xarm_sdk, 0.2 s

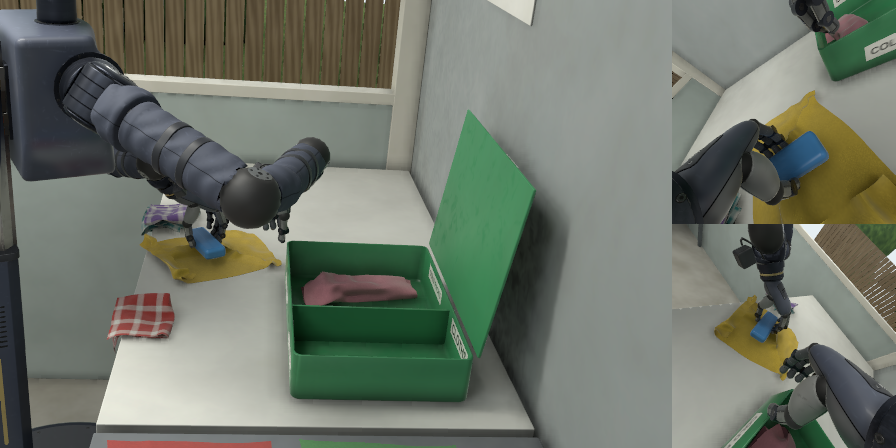R 426 -189 138, 0 0 -100, 1 100 0, 47, tips 15 16 125, 21 78 125, 4 78 125, -13 78 122, -27 81 109. L 351 6 43, 4 0 -100, -100 -1 -4, 45, tips 16 -18 124, 21 -78 125, 4 -78 125, -12 -78 122, -28 -75 110. Base. Camera -294 -1586 832, 49 78 -39, 86 -50 8
right.set_servo_cartesian([426.4, -189.2, 138.1, 179.9, 0.1, 179.6])
right.set_gripper_position(420)
right.move_thumb(14.9, 15.6, 124.6)
right.move_index(20.8, 78.1, 125.1)
right.move_middle(3.7, 78.1, 125.1)
right.move_ring(-12.6, 78.3, 122.0)
right.move_little(-27.0, 81.1, 109.3)
left.set_servo_cartesian([351.1, 6.1, 43.4, -177.5, -0.2, -89.6])
left.set_gripper_position(396)
left.move_thumb(15.6, -17.9, 124.1)
left.move_index(21.2, -77.5, 125.4)
left.move_middle(3.6, -77.7, 125.5)
left.move_ring(-12.5, -77.6, 121.8)
left.move_little(-27.6, -74.5, 109.5)
base.move(0.0, 0.0, 0.0)

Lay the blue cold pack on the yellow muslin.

right.set_servo_cartesian([426.5, -189.2, 137.8, 179.9, 0.1, 179.6])
right.set_gripper_position(419)
right.move_thumb(14.9, 15.7, 124.5)
right.move_index(20.7, 78.1, 125.1)
right.move_middle(3.8, 78.2, 125.1)
right.move_ring(-12.5, 78.4, 121.9)
right.move_little(-27.1, 81.3, 109.3)
left.set_servo_cartesian([339.2, 7.1, 37.3, -178.6, 0.1, -87.6])
left.set_gripper_position(263)
left.move_thumb(15.1, -39.8, 119.2)
left.move_index(21.0, -65.3, 123.4)
left.move_middle(3.8, -70.7, 124.2)
left.move_ring(-12.1, -73.8, 121.3)
left.move_little(-27.7, -74.3, 109.5)
base.move(-0.1, 0.0, 0.0)
